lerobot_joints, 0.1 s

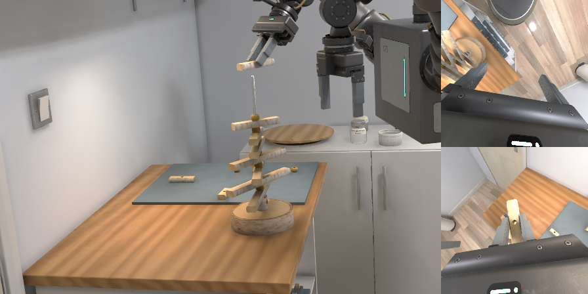R joints 138 13 -95 119 -62 -2 -8, 487 23 412, 60 37 -71, 53 -85 0, 24. L joints 146 42 -109 139 -71 42 -153, 341 260 322, 0 0 -100, -34 94 -1, 110. Torso joints 743. Base. Camera 702 1667 611, -6 -97 -24, -99 9 -8
{"right_j1.pos": 137.7, "right_j2.pos": 12.8, "right_j3.pos": -95.4, "right_j4.pos": 118.7, "right_j5.pos": -62.2, "right_j6.pos": -1.6, "right_j7.pos": -7.6, "right_grip.pos": 22, "left_j1.pos": 146.3, "left_j2.pos": 42.5, "left_j3.pos": -108.9, "left_j4.pos": 139.4, "left_j5.pos": -71.2, "left_j6.pos": 41.7, "left_j7.pos": -152.9, "left_grip.pos": 100, "t1.pos": 743.4, "forward.pos": 0.0, "left.pos": 0.0, "turn_left.pos": 0.0}

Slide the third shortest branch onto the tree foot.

{"right_j1.pos": 137.1, "right_j2.pos": 10.3, "right_j3.pos": -95.5, "right_j4.pos": 115.6, "right_j5.pos": -62.1, "right_j6.pos": -1.7, "right_j7.pos": -8.3, "right_grip.pos": 0, "left_j1.pos": 146.3, "left_j2.pos": 42.7, "left_j3.pos": -109.0, "left_j4.pos": 139.4, "left_j5.pos": -71.3, "left_j6.pos": 41.6, "left_j7.pos": -153.1, "left_grip.pos": 100, "t1.pos": 743.4, "forward.pos": 0.2, "left.pos": 0.0, "turn_left.pos": 0.0}
